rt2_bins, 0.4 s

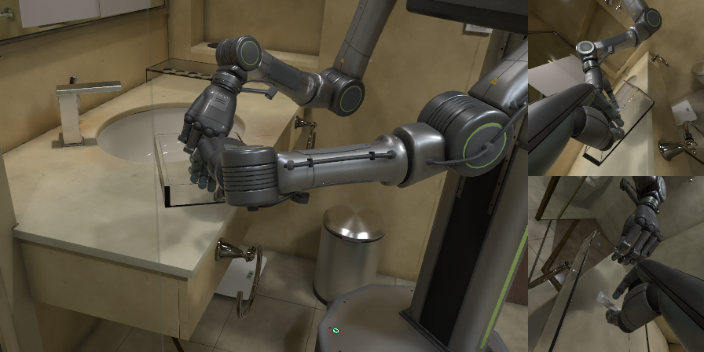R 605 -210 875, 28 -17 -94, 55 83 1, 12, tips 17 35 148, 18 77 149, 8 52 88, -11 48 78, -25 46 71. L 623 -89 883, 5 -53 -84, 40 78 -47, 1, tips 18 -45 147, 25 -65 149, 4 -63 149, -14 -62 144, -33 -61 130. Camera 950 582 1294, -48 -76 -45, -86 50 7

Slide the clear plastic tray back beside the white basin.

0 130 127 154 135 138 111 202 128 121 128 128 134 128 128 128 128 128 128 128 128 129 128 128 128 128 128 128 128 255 128 128 128 128 128 128 128 128 128 128 128 128 128 128 128
